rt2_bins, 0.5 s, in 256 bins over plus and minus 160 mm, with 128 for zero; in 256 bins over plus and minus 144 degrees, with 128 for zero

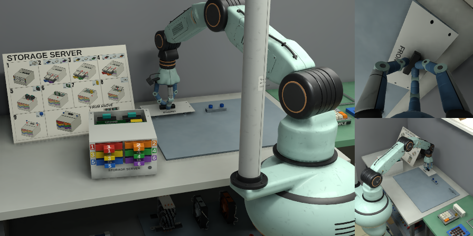R 648 89 36, -1 0 -100, 99 -16 -1, 10, tips 0 -20 146, 8 7 143, -5 7 144. Base. Camera -859 803 763, 81 -41 -43, -44 -90 2

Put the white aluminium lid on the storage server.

0 111 135 150 128 128 127 255 128 128 128 129 126 128 127 126 128 128 128 128
